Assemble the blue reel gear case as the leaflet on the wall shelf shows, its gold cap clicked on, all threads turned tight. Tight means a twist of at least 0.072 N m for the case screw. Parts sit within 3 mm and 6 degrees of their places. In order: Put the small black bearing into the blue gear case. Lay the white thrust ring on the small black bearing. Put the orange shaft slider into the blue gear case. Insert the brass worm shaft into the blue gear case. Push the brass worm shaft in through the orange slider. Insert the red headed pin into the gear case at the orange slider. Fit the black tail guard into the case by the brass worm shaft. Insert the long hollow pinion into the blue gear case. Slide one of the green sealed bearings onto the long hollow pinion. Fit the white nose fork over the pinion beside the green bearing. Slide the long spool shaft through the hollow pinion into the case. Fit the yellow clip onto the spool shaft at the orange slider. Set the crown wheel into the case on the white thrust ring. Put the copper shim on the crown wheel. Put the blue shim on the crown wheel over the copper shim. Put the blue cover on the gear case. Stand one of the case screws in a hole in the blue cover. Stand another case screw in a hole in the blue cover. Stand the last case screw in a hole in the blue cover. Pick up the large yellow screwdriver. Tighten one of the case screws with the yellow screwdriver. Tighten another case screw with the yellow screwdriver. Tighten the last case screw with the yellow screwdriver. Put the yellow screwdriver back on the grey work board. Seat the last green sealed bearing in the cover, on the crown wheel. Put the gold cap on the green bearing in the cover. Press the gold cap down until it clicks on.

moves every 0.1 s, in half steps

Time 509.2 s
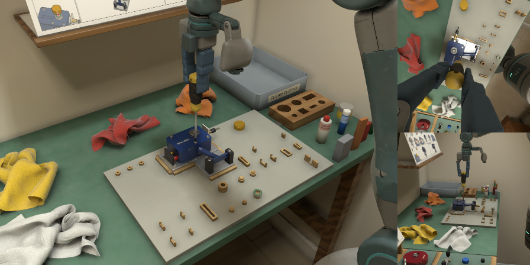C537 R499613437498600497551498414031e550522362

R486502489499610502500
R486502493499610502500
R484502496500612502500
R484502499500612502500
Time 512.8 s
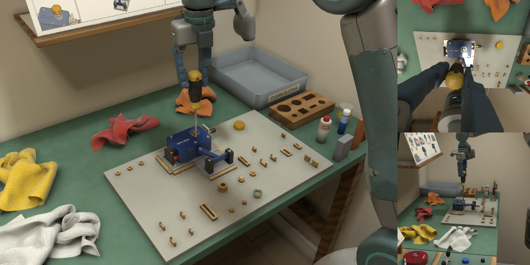C537 R500612443504600497594498534031e548525366

R503508497499506502500
hold
R501504498500502500500
hold
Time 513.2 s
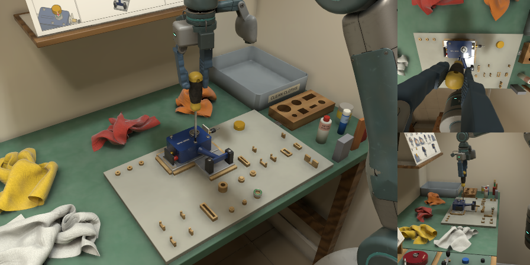C537 R500612443502600497595499531031e548525366

hold
R502504492501528498500
R504504489501556498500
R506502483500584500500
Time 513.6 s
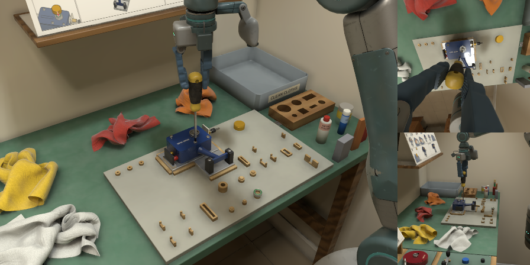C537 R500613442502600497599498512031e548525366

R504502482498600500500
R499502482498610500500
R496502482498610500500
R493502481498610501500
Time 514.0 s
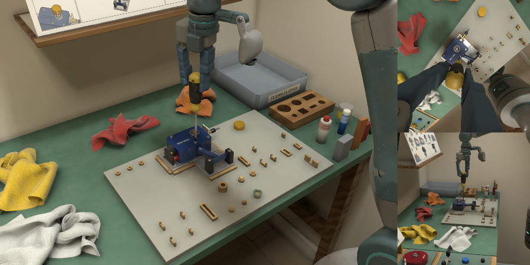C537 R500613439500600497581498441031e550523363

R491502484498612501500
R488502486499612501500
R486502489499610502500
R484502492499610502500
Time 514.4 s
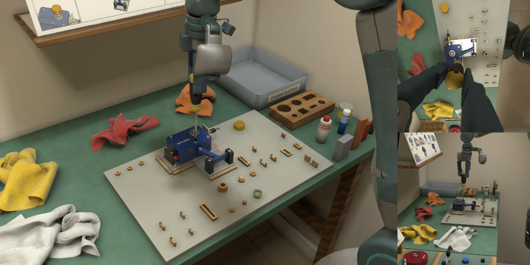C537 R498613436498600498514498401031e550522361

R484502496500612502500
R484502499500612502500
R486502502501610502500
R487502504501610502500
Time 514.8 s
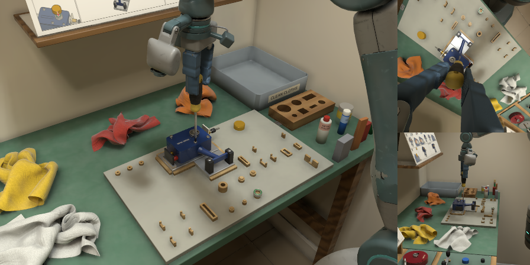C537 R495613436497600501439499421031e549522361

R488502507500608503500
R491502508500594503500
R494502506501572503500
R497502501502542501500
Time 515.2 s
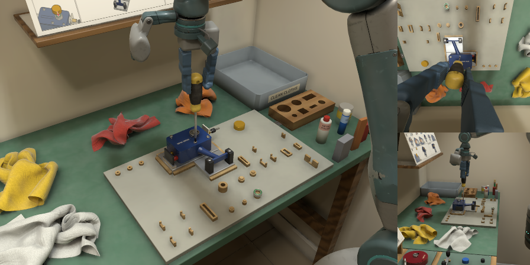C537 R493613438498600503403499476032e548523362

hold
hold
hold
R502494498500494502500
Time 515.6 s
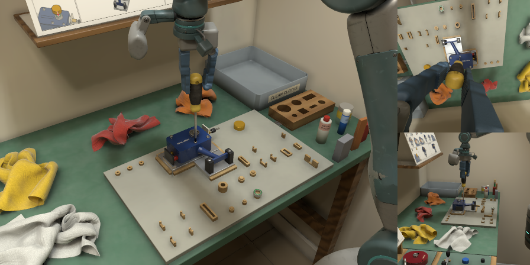C537 R493613438499600503402499482032e548523361

R503488496500486502500
R503488493500466500500
R506492491500444500500
R509496490500418500500
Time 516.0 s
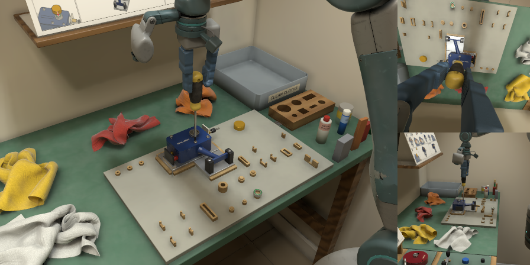C537 R493611437497600503409499459032e549522360

R513496490500402500500
R515496491498394499500
R517498494499392499500
R518498497500390500500
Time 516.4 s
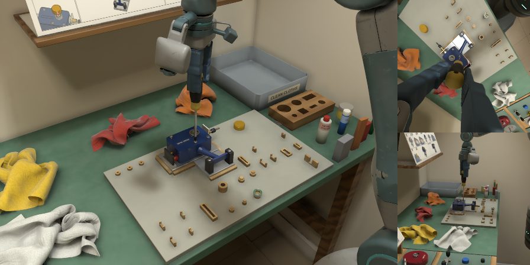C537 R496611436496600499470498405032e550522360

R518498501500390500500
R517496503500392500500
R514498506500392498500
R513498509502392498500
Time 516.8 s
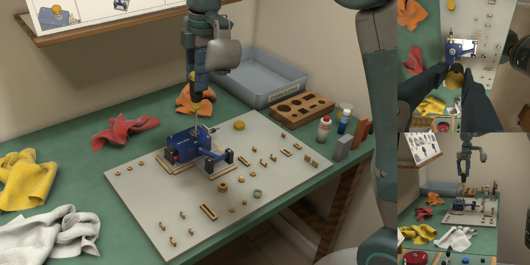C537 R499611437498600496547497412032e551522362

R511498511502390501500
R508496513500390500500
R506496514500392500500
R500498514502392499500
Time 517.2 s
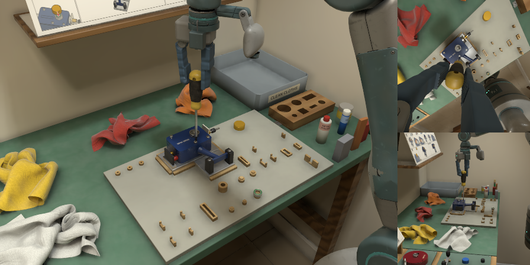C537 R501611440501600495596498472032e550524364

R497498514503394501500
R496496511502408500500
R496498506500430500500
R498498502500460500500
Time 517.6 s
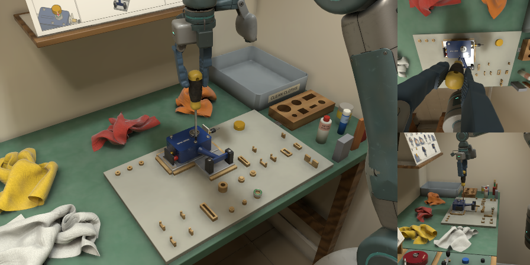C537 R500612443503600496595498531032e548525366

R500500500
R503504499501502503500
R503508497499510502500
R505506491500532500500
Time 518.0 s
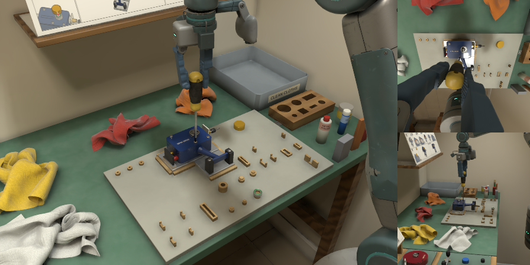C537 R500613443502600497595499531032e548525366

R504504487501556498500
R504502482500582498500
R502502482498600500500
R499502482498608500500
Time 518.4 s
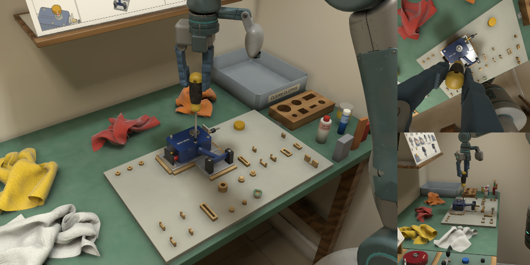C537 R501613440501600497597499477032e549524364

R496502483498610500500
R492502484498610501500
R491502484498610501500
R488502486499612501500
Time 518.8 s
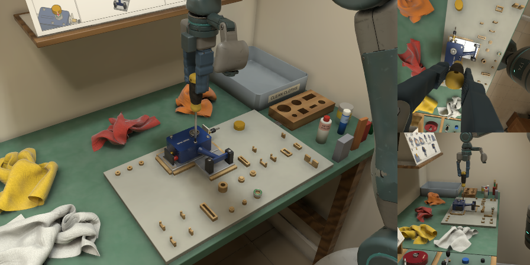C537 R499613437498600497543498410032e550523362

R486502489499612502500
R484502492499610502500
R484502496500610502500
R484502499500610502500
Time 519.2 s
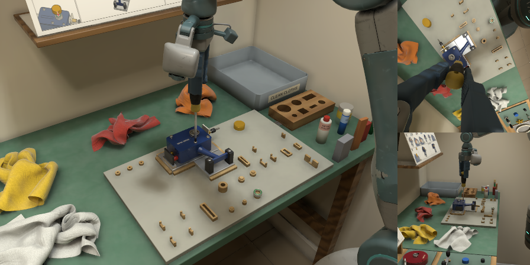C537 R496613436497600500465499406031e550522361

R486502502501612502500
R487502504501612502500
R488502507500608503500
R492502506499592502500
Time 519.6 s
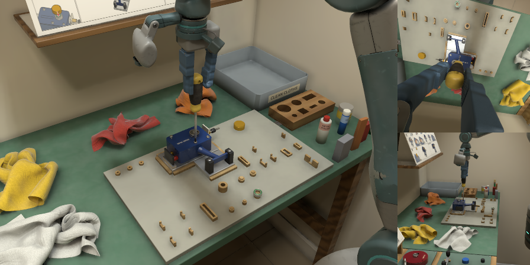C537 R493613437498600502413499451031e548523361

R494502506500572500500
R497502501502542501500
hold
hold
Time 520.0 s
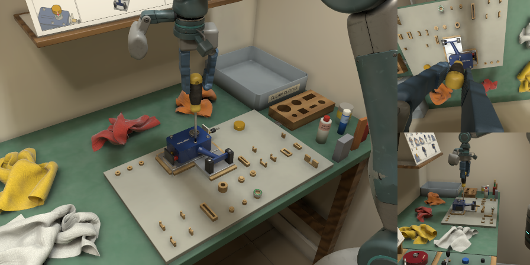C537 R493613438499600503402499483031e548523361

hold
R500494498498494500500
R503488496500486502500
R505488493500466502500
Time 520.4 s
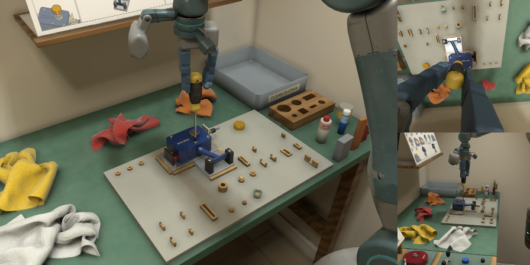C537 R493612438498600503403498475031e548523361

R508492490500444500500
R509496490501418498500
R511496490500400500500
R515496491500394500500
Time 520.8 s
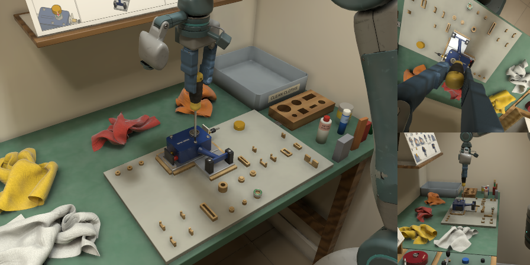C537 R495611436496600501436498423031e550522360

R517498494499392499500
R518498497499392498500
R518498501500392500500
R517496504500392500500
